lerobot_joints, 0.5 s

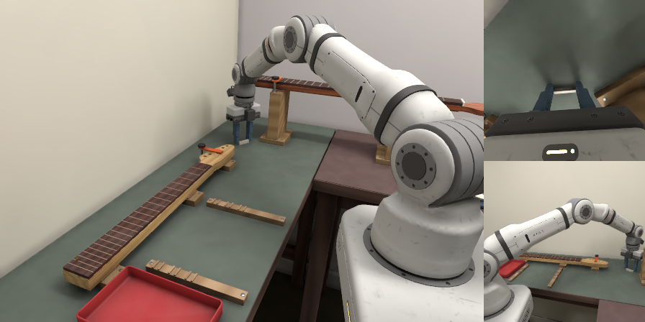R joints 58 67 52 0 62 -14, 446 -615 838, 0 0 -100, -70 -72 0, 42. Torso joints 512. Camera 281 487 1283, 13 -89 -43, -99 -16 4
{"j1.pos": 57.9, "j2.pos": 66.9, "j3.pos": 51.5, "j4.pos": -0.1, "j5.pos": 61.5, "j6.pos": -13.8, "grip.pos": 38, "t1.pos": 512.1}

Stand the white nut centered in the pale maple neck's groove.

{"j1.pos": 57.9, "j2.pos": 66.2, "j3.pos": 51.5, "j4.pos": -0.1, "j5.pos": 62.3, "j6.pos": -13.7, "grip.pos": 28, "t1.pos": 512.2}
